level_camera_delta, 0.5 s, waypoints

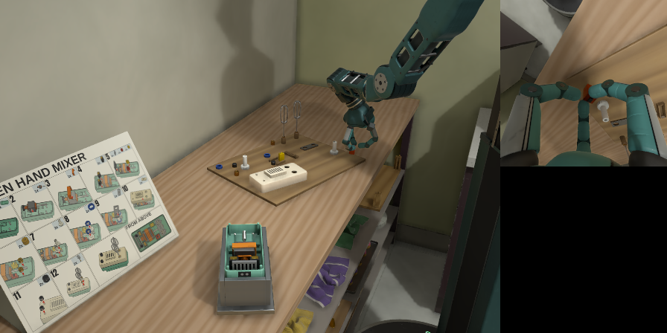R 348 643 1417, 2 100 6, -95 0 32, 16, tips 0 -14 134, 15 9 137, -15 9 137. Base. Camera 702, -1 45 89, 100 1 0

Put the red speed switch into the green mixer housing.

R484473498500495500485t500500500i492495494m508495494 B500500500
